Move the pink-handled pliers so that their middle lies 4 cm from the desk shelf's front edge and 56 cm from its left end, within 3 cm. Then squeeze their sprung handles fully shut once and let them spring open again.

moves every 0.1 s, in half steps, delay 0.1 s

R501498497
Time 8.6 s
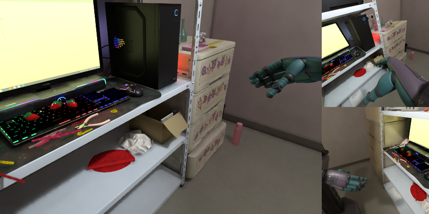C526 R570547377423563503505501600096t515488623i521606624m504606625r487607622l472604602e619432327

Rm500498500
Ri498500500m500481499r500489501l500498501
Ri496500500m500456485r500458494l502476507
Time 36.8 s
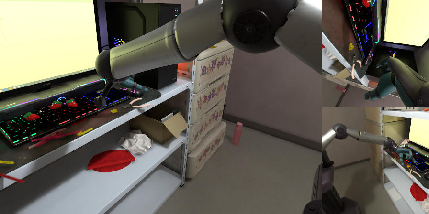C526 R482568425558557558431497572058t515497624i515597625m506543574r490540566l478539559e538503324

done
